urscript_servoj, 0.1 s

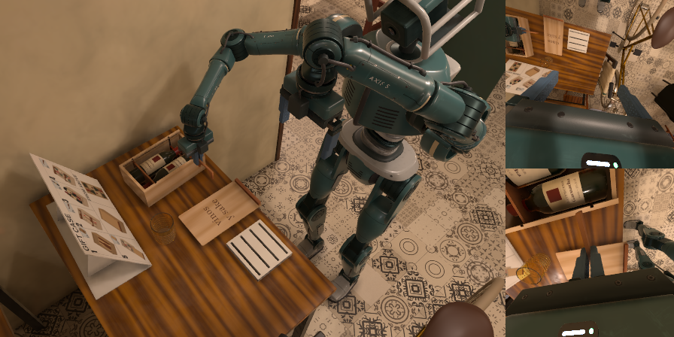R joints 59 58 -75 88 -105 78 116, 473 -352 915, 0 1 -100, -100 -6 0, 5. L joints 135 8 -103 48 128 -115 44, 475 78 1420, 0 0 -100, 0 100 0, 110. Torso joints 500. Base. Camera 926 430 2025, -41 -46 -79, -77 64 4
servoj([1.0382, 1.0145, -1.3060, 1.5410, -1.8343, 1.3628, 2.0240]) # right
rq_move(243) # right
servoj([2.3555, 0.1392, -1.7902, 0.8445, 2.2397, -2.0049, 0.7691]) # left
rq_move(0) # left
set_torso([0.500])
set_base([0.000, 0.000, 0.0000])

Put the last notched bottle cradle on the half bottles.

servoj([1.0143, 1.0869, -1.2870, 1.4465, -1.7972, 1.3218, 1.8509]) # right
rq_move(254) # right
